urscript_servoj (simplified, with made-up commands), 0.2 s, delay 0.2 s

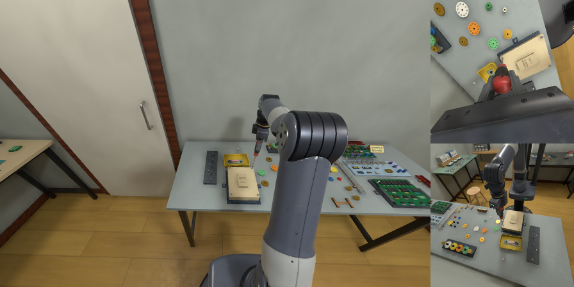R joints 6 36 62 0 81 97, 578 -54 1034, 1 0 -100, -97 22 -1, 32. Torso joints 469. Base. Camera 27 155 1505, 77 1 -64, 2 -100 0
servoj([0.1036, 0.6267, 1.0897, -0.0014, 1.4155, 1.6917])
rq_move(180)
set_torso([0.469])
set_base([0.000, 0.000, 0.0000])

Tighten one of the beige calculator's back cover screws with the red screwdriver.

servoj([0.1025, 0.6318, 1.0820, -0.0029, 1.4182, 0.7562])
rq_move(201)
set_base([0.000, 0.000, 0.0001])
